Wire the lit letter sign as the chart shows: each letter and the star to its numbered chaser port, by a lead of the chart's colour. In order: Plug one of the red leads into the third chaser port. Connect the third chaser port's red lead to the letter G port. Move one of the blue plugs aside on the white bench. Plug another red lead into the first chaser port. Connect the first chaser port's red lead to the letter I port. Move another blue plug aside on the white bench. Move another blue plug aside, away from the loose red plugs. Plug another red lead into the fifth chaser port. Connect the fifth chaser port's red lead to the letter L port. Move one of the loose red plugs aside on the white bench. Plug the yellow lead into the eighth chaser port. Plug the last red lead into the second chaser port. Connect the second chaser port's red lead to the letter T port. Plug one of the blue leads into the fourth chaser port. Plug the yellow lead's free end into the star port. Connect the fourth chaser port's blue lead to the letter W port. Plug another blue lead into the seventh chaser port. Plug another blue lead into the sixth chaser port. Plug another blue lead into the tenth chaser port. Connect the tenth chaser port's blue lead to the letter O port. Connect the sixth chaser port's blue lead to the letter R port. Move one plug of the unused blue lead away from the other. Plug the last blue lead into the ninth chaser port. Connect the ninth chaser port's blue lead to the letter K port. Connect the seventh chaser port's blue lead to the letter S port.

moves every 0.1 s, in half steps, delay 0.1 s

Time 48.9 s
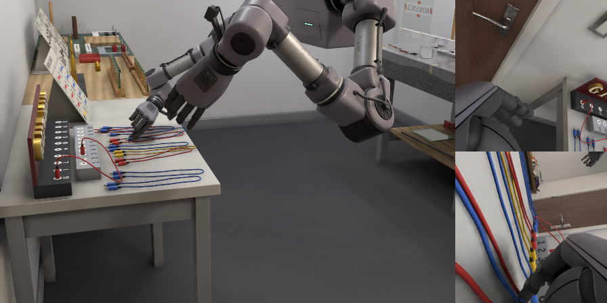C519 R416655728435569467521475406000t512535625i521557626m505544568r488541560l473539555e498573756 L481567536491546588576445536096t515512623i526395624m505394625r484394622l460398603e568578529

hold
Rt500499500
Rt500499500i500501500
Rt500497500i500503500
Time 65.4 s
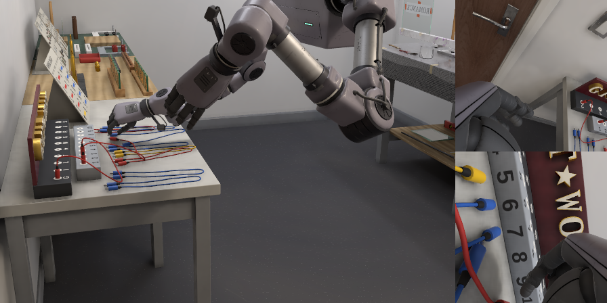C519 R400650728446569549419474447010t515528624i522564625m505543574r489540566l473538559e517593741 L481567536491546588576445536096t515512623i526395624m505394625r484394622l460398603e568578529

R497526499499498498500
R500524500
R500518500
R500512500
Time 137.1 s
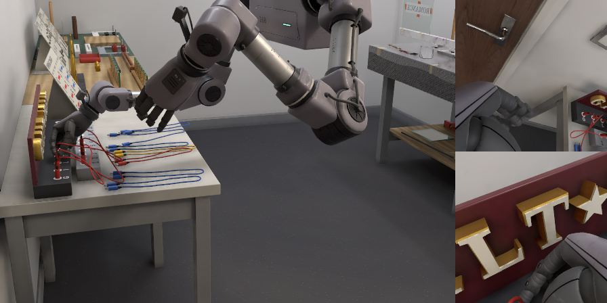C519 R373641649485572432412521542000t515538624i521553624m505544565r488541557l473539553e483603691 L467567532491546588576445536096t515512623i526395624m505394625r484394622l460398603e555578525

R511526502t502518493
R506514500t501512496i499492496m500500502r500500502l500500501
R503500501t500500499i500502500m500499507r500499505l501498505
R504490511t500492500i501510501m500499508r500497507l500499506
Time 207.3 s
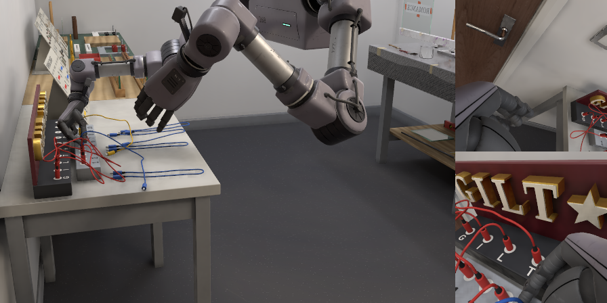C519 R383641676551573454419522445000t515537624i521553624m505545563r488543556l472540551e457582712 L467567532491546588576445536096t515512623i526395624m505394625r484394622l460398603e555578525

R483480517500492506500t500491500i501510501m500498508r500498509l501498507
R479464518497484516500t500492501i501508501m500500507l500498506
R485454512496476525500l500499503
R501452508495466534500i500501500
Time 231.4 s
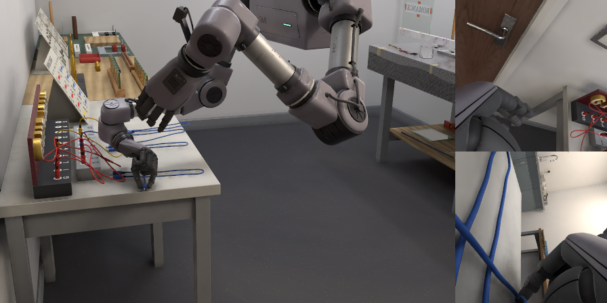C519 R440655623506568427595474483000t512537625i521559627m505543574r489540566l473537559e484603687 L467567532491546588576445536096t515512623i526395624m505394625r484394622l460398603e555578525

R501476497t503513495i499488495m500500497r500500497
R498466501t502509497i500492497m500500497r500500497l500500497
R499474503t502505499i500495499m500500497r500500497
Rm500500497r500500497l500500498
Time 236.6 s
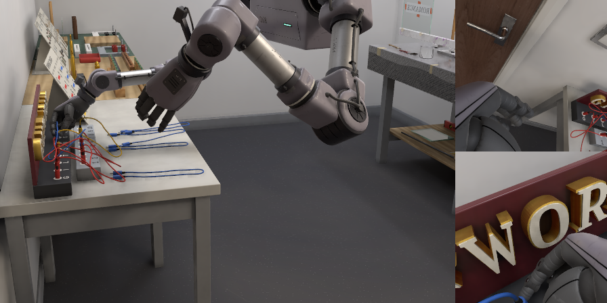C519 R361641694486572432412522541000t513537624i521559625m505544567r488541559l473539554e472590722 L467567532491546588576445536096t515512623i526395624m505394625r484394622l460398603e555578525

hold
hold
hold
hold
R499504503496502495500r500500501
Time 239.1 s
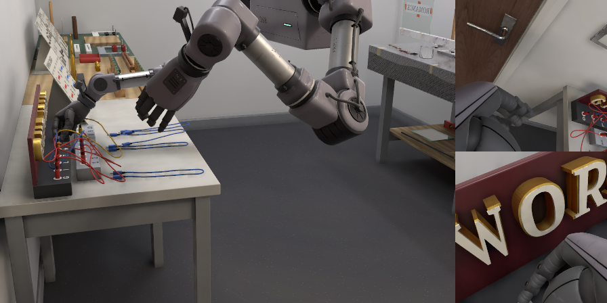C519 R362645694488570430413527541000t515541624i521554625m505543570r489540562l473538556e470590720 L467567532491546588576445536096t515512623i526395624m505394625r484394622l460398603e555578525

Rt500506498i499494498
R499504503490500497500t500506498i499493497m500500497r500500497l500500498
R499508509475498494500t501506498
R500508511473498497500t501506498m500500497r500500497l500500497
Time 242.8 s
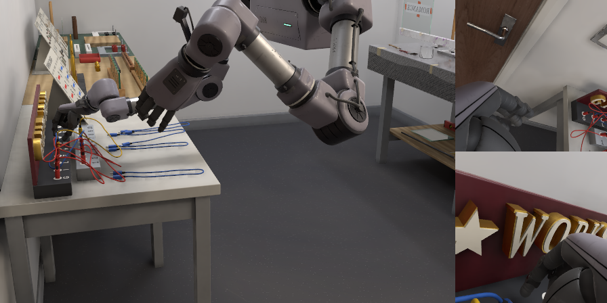C519 R363642691462592493423473558010t515529624i522564626m505543574r489540566l473537560e480601700 L467567532491546588575445536096t515512623i526395624m505394625r484394622l460398603e554578525

R495506487503500501500
hold
R500502500
hold
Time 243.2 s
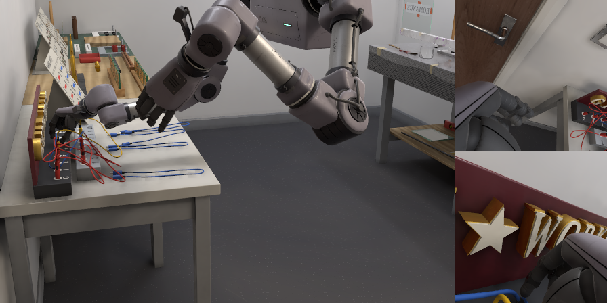C519 R362643689461592496424470557010t515529624i522564626m505543574r489540566l473537560e479601696 L467567532491546588576445536096t515512623i526395624m505394625r484394622l460398603e555578525

Ri500498500
Rt501504500i500495500
Rt500505500i499494499
Ri499493499
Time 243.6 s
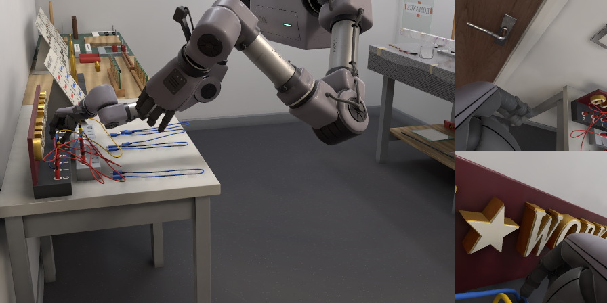C519 R362643689461592496424470557009t515529624i522563626m505543574r489540566l473537560e479601696 L467567532491546588576445536096t515512623i526395624m505394625r484394622l460398603e555578525

Rt500504500i499494500
Rt501500500i500499500
Rt501505498i500496498m500500499r500500499l500500499
Rt501509497i499492496m500500497r500500497l500500497
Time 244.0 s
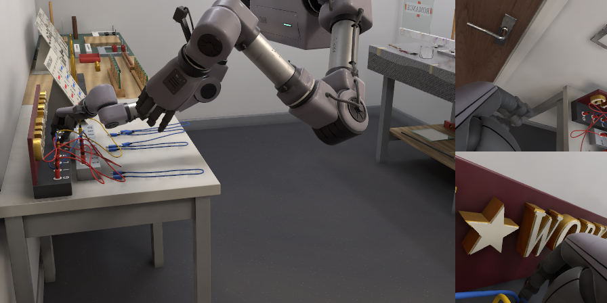C519 R362643689461592496424470557003t515533625i521558626m505543574r489540566l473537560e479601696 L467567532491546588576445536096t515512623i526395624m505394625r484394622l460398603e555578525

Rt501511497i499490496
Rm500500497r500500497l500500497
Rt502510497i499490496m500500497r500500497
Rm500500497l500500498
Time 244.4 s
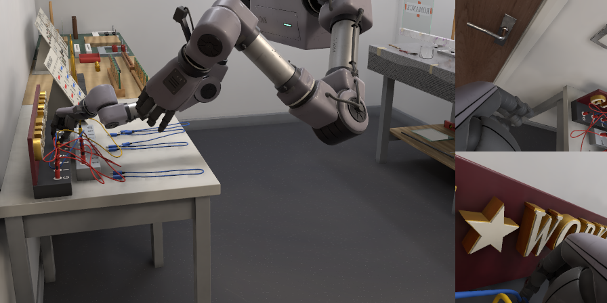C519 R362643689461592496424470557000t514535624i521557625m505543571r489540563l473537557e479601696 L467567532491546588576445536096t515512623i526395624m505394625r484394622l460398603e555578525

Rm500500497r500500497l500500498
R499498503497500499500
R499492503493500498500m500500497r500501497l500501498
R498488507483496495500
R497488514467492491500m500500497l500501498
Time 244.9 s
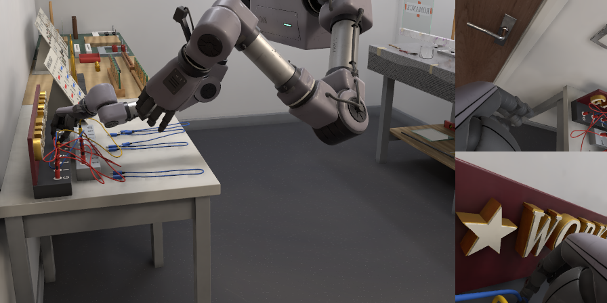C519 R362643689461592494423472558000t514535624i521557625m505544566r489540558l473538554e479601696 L467567532491546588576445536096t515512623i526395624m505394625r484394622l460398603e555578525

R497490520455490487500m500501498r500501499
R495492521448490485500
R494496519448490485500m500501499r500501499l500501499
R494496517450490484500
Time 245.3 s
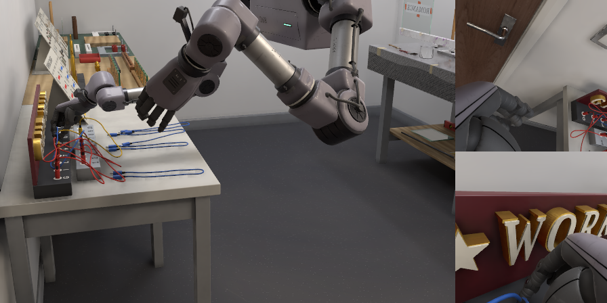C519 R362641691468590470419491558001t514535624i521557625m505544564r488541557l473539552e478598708 L467567532491546588576445536096t515512623i526395624m505394625r484394622l460398603e555578525

R495498517457490488500
R497500514464492490500
R499502509476496494500
hold
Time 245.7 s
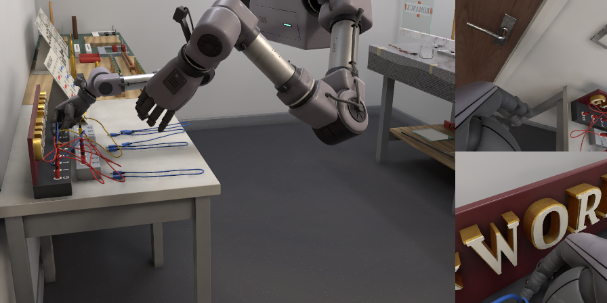C519 R361640693480576438415519550001t514535624i521557625m505545563r488542556l472540551e474592719 L467567532491546588576445536096t515512623i526395624m505394625r484394622l460398603e555578525

R500502500497500499500
hold
hold
hold
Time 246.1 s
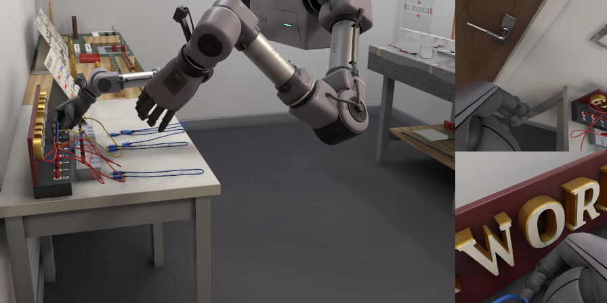C519 R361640694482573434415523548001t514535624i521557625m505545563r488542556l472540551e473591720 L467567532491546588576445536096t515512623i526395624m505394625r484394622l460398603e555578525

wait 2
R497502499495500493500t503512496i499488495r500501500l500501500
R496506500491500486500t503513496i499486494
R496508500491500488500t503514496
R498510501i499486494
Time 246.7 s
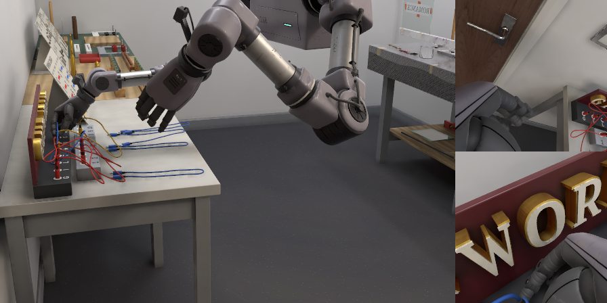C519 R361641693485571432417528548001t514535624i521557625m505545563r488543556l472540551e471590720 L467567532491546588575445536096t515512623i526395624m505394625r484394622l460398603e555578525

R502510499
R502508499
R501508502
R503510501
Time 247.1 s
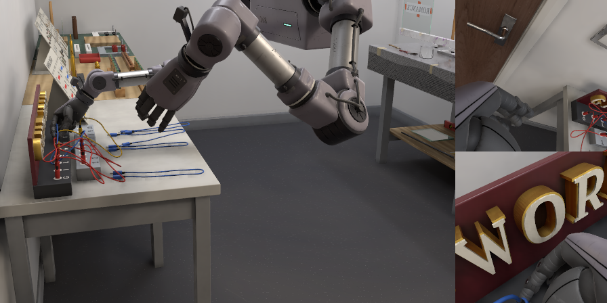C519 R361643693487571430417531547001t514535624i521557625m505545563r488543556l472540551e470590719 L467567532491546588576445536096t515512623i526395624m505394625r484394622l460398603e555578525

R504510500
R504512500
hold
hold
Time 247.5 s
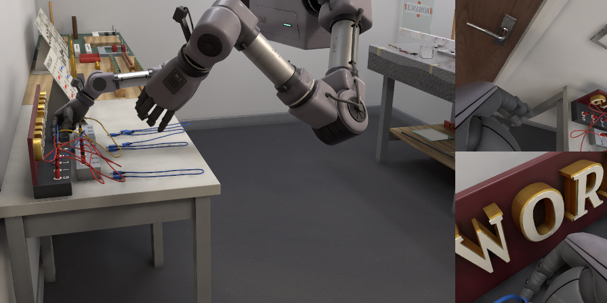C519 R361643693486571430417530547001t515535624i521556625m505545563r488543556l472540551e470590719 L467567532491546588576445536096t515512623i526395624m505394625r484394622l460398603e555578525

hold
R504506500t501507498i499493498
R502504499t500501500i500499500
R500498500t500499500i500501500
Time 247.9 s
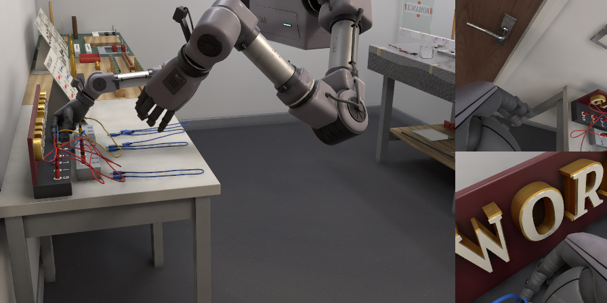C519 R361644693486570430417530547001t515534624i521557625m505545563r488543556l472540551e470590719 L467567532491546588576445536096t515512623i526395624m505394625r484394622l460398603e555578525

R500490500503500501500
R502478499507500506500t500499500i500501500
R502470499509500512500
R502478499506500511500
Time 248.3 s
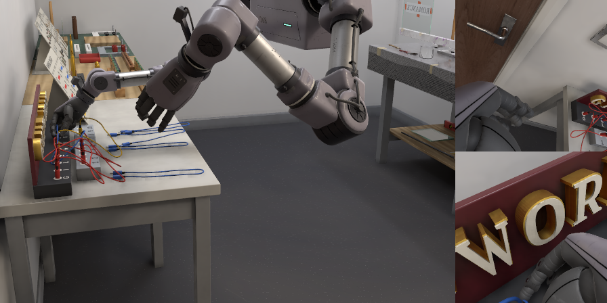C519 R361642693485572432417528548004t514533624i521559625m505545563r488543556l472540551e471590720 L467567532491546588576445536096t515512623i526395624m505394625r484394622l460398603e555578525

Rm500500502r500499501l500499501
Ri500501500m500499506r500499505l500499504
R499500498t501500500r500497506l501498505
Ri500502500m500500506r500498507l501498506
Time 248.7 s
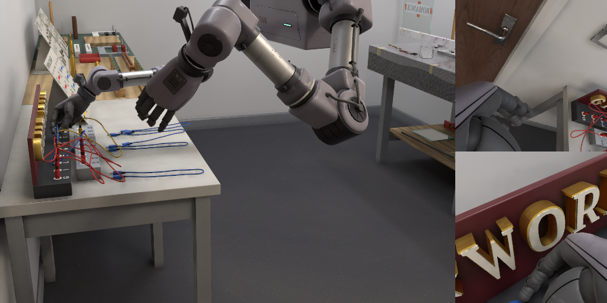C519 R361639693482573434416523549004t514532624i521559625m505544565r488542558l472540553e473591721 L467567532491546588576445536096t515512623i526395624m505394625r484394622l460398603e555578525

Rm500500505r500499505
Rt500504500i500497500m500500505r500500504l500500503
Rt500505500r500500502
R500498500i500496500l500500501
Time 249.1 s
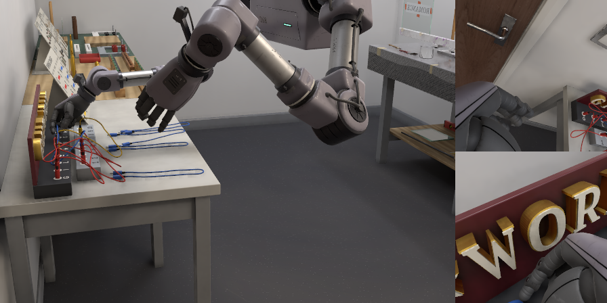C519 R361639693482573434416523548002t515534625i521559625m505544574r489540566l473538559e473591721 L467567532491546588576445536096t515512623i526395624m505394625r484394622l460398603e555578525

Rt501508498i500493498m500500499r500500499l500500499
Rt502517494i499485494m500500497r500500497l500500497
R500500500t500499500i500500501m500500501r500500501l500500501
R502504499i500501501m500500502r500500501l500500502
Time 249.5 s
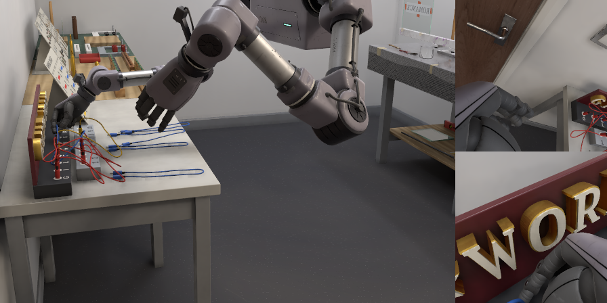C519 R361639693482573434416523548000t515539624i521555625m505544572r489540564l473538558e473591721 L467567532491546588576445536096t515512623i526395624m505394625r484394622l460398603e555578525

R502510499
R504514499502500499500
R504514500
R508516499i500501500
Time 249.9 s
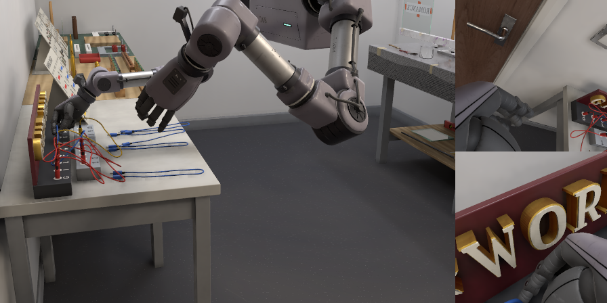C519 R361640693482573434415522548000t515536624i521555626m505544575r489540566l473538560e473591720 L467567532491546588576445536096t515512623i526395624m505394625r484394622l460398603e555578525

R511520500
R510522498t499502500
R506520500500500500500t499504499
R504516499i500496499
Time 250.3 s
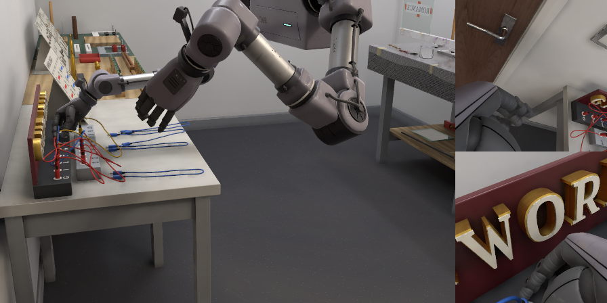C519 R362642693482573434415522549002t515535625i521559626m505544575r489540566l473538560e474592720 L467567532491546588576445536096t515512623i526395624m505394625r484394622l460398603e555578525

R506514498t500504500
R506512498t500504500i499495499
Rt501504499i500494498
Ri499493498
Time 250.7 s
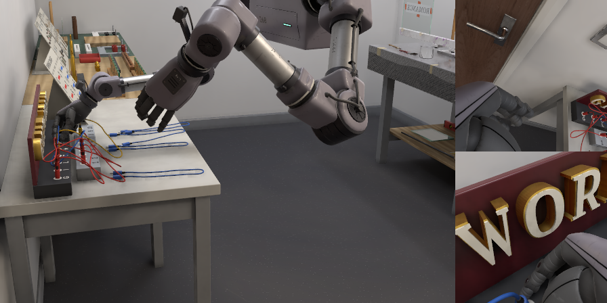C519 R362644693481573435415522549000t514537625i522560627m505544575r489540566l473538560e474592719 L467567532491546588576445536096t515512623i526395624m505394625r484394622l460398603e554578525

Ri499492498
Ri499491498
R504504499t501500499i499494497
R502502499t501498499i500496497
R500496500500500500500t502497499i500497497
R498486501i500497497
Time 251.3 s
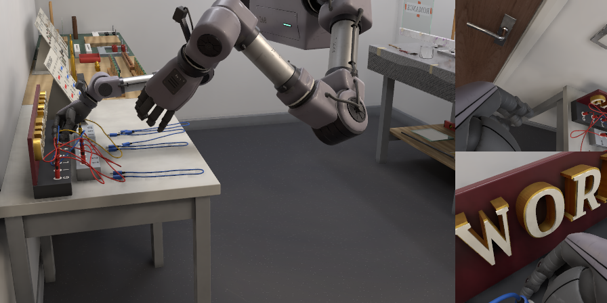C519 R362644693482574435416522549002t515535624i522560626m505544575r489540566l473538560e474592719 L467567532491546588576445536096t515512623i526395624m505394625r484394622l460398603e555578525

R496478500t500498500
R496476500
R496480500t500505499i500499500m500500499l500500499
Rt501514496i499492498m500500497r500500497l500500497
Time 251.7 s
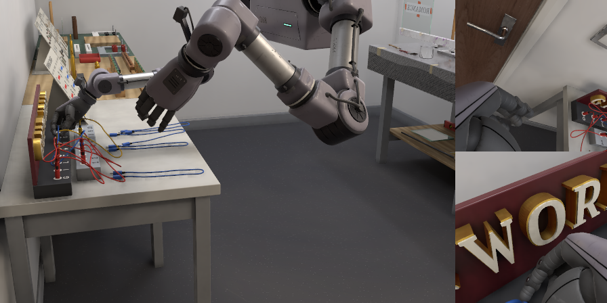C519 R361640693481574435416522549003t515532624i521557623m505544575r489540566l473538560e474592720 L467567532491546588576445536096t515512623i526395624m505394625r484394622l460398603e555578525

Rt502521492i499484494
Rt502518493i499485493m500500497r500500497l500500497
Rt502513495i499489495m500500497r500500497
Rt503521491i498482491m500500497l500500498
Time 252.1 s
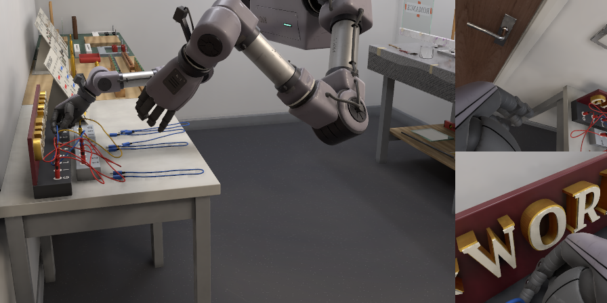C519 R361639693481573435416522549000t515539622i521554623m505544571r489540563l473538557e473591720 L467567532491546588576445536096t515512623i526395624m505394625r484394622l460398603e555578525

R500498500497498499500t504527487i498476487m500500497r500500497l500500498
Rt504527487i498475486m500500497r500501497l500500498
R501498502500500500500t505527487m500500497l500501498
Ri498476486m500500497r500501498l500501498
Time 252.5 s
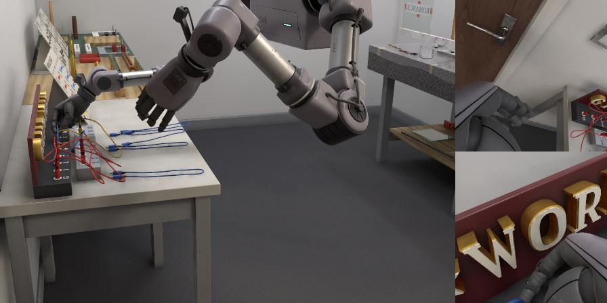C519 R361639693482573434415523548000t512544621i521552623m505544567r489540559l473538554e473591721 L467567532491546588576445536096t515512623i526395624m505394625r484394622l460398603e555578525

Rt506520490i498479488m500500497r500501498l500501498
R497502499t506519491i498480489
R499508498t506517493i498483491m500501498r500501499l500501499
R502514499t506514495i499486493r500501499
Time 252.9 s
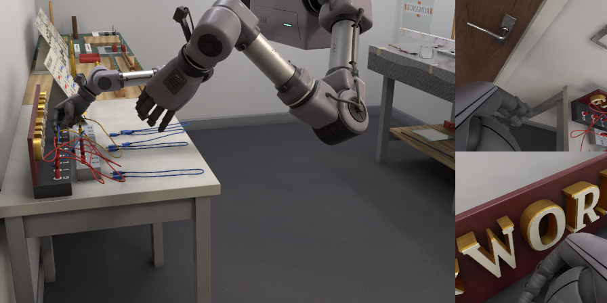C519 R361639693482573434415523548000t511545621i521550623m505544564r488542557l472539552e473591721 L467567532491546588576445536096t515512623i526395624m505394625r484394622l460398603e555578525

R504518499t505510497i499490496
R506522498t504505499i499495498m500500501
R508526497t504501501i500499500r500500501l500500501
R509526495m500499502r500499502
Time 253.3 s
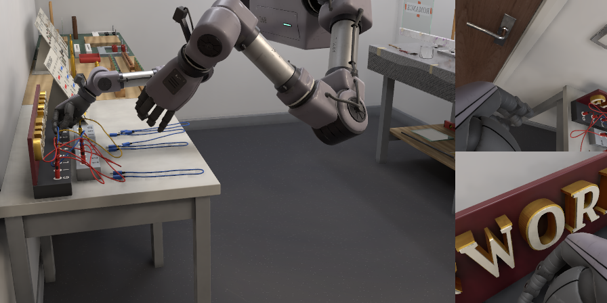C519 R361639694482573434415522548000t512545622i521551624m505545563r488543556l472540551e474591721 L467567532491546588576445536096t515512623i526395624m505394625r484394622l460398603e555578525

R511528494
R510526492t500501500i500499500m500500502l500499501
R510530492t500499500i500501500m500500502r500500502l500499502
Rm500500503r500499503l500499502
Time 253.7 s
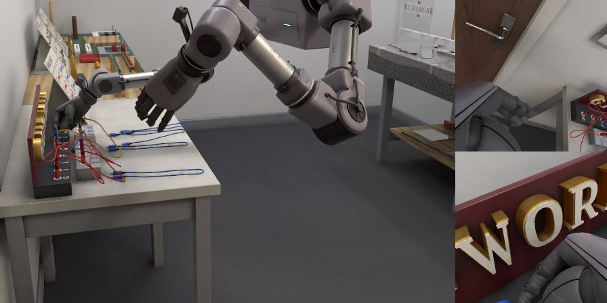C519 R361641694481573434415521548000t516543623i521552624m505544565r488542558l472540552e474591721 L467567532491546588576445536096t515512623i526395624m505394625r484394622l460398603e555578525

R512530491t500499500i500502501m500499503r500499503l500499502
Rm500499503r500499503l500499502
Rt500501500i500497499r500500501
Rt500501500i500498499
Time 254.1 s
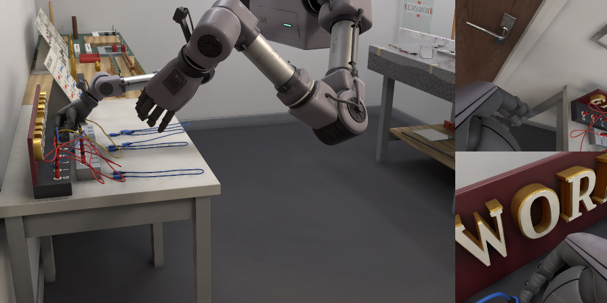C519 R362644695481573434415522548000t516541623i521555625m505543569r489541561l473538555e474592720 L467567532491546588576445536096t515512623i526395624m505394625r484394622l460398603e554578525

Ri500499500
R503506490t500499500r500500501
R500502496t500497500i500502500m500500502r500500502l500500501
R499498498t500493501i501505501m500500504r500499504l500500503
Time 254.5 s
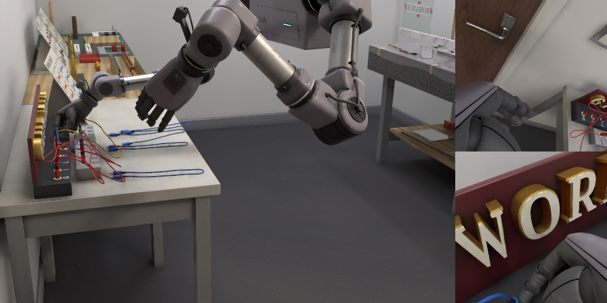C519 R362644695482573435415522549000t515541624i521554625m505543570r489541562l473538556e474592720 L467567532491546588576445536096t515512623i526395624m505394625r484394622l460398603e555578525

R499492496t500492501i501506501m500500504r500499504l500500504
R495486493i501505501
R493484494i500503500l500500501
R493486494i500501500
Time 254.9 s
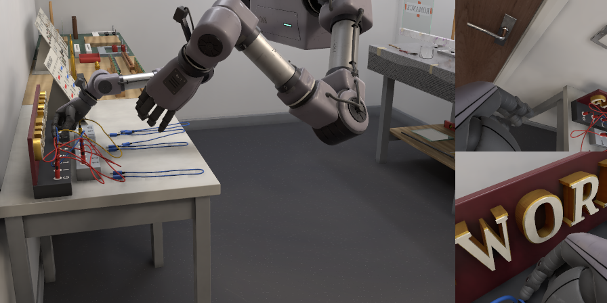C519 R362642694482573434415523548004t515533625i522561626m505543574r489540566l473538560e474591720 L467567532491546588575445536096t515512623i526395624m505394625r484394622l460398603e555578525

R497492497
Ri500499500
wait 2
R499500498t500503500i500497500
R500500496t500503499i500496499
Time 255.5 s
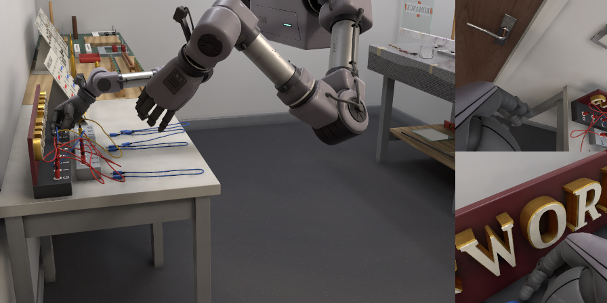C519 R361640693482573434415523548004t515532625i522561626m505543574r489540566l473538560e473591720 L467567532491546588576445536096t515512623i526395624m505394625r484394622l460398603e555578525

R500500494t501514496i499486495m500500498r500500498l500500498
Rt500502500i500498500m500501500r500501500l500499500
R500500500t500505498i499495498r500500499
Rt502518493i498482492m500500498r500500498l500500498
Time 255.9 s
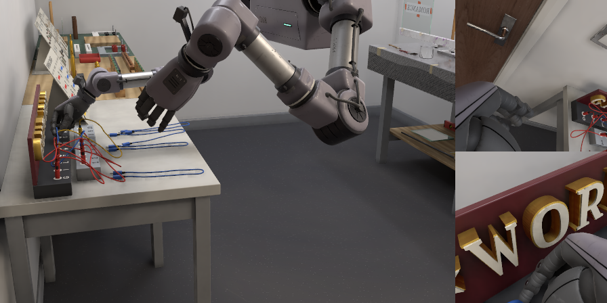C519 R361640692482573434415523548000t515538623i521554624m505543573r489540565l473538559e473591720 L467567532491546588576445536096t515512623i526395624m505394625r484394622l460398603e555578525

R500504500t504528487i498473485m500500497r500500497
R501508502t504525489i498476487m500500497r500500497
R503512503t504523490i498478488m500500497r500500497l500500498
R505516502t504521491i498481490m500500497r500500497l500500498
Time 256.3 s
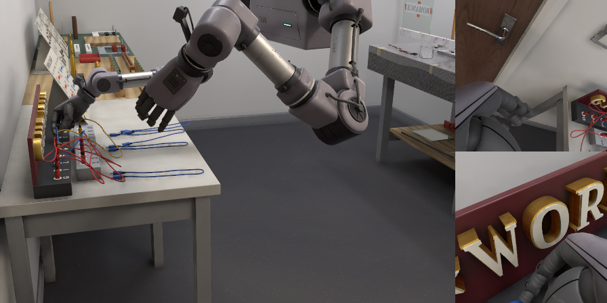C519 R361640692482573434415522548000t513539623i521552624m505544571r489540563l473538557e473591720 L467567532491546588576445536096t515512623i526395624m505394625r484394622l460398603e555578525

Rt504519493i499483492m500500497r500500497l500500498
Rt504517494i499485493m500500497r500501497l500500498
Rt504515495i499487494m500500497r500501497l500501498
Rt503514495i499488495m500500497l500501498
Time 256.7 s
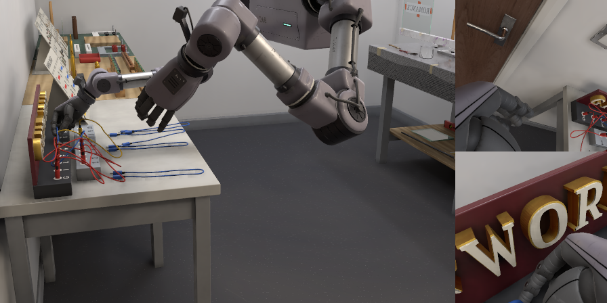C519 R361640693481573434415522548000t513539623i521552624m505544567r488541559l473537554e473591720 L467567532491546588576445536096t515512623i526395624m505394625r484394622l460398603e555578525

Rt503513496i499489496r500501499
R504508500t503508497i500494497m500500501r500500501l500500501
R504502505t502498500i501504500m500500506r500499505l500499504
R507492514t501491501i501511501r500500507l500499505
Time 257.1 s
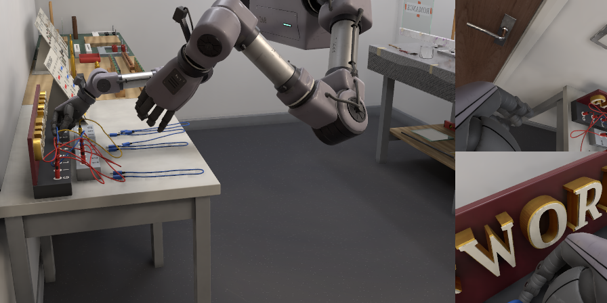C519 R361640693482573434415522548000t514538623i521553624m505544565r488541558l473538553e473591720 L467567532491546588576445536096t515512623i526395624m505394625r484394622l460398603e555578525

R509480524502496499500t501490501i501511501m500500506r500499506l500499505
R508460527507488502500m500500505r500499505l500500503
R511446517511478502500t500497500
R523452500518464504500i500500501r500500501
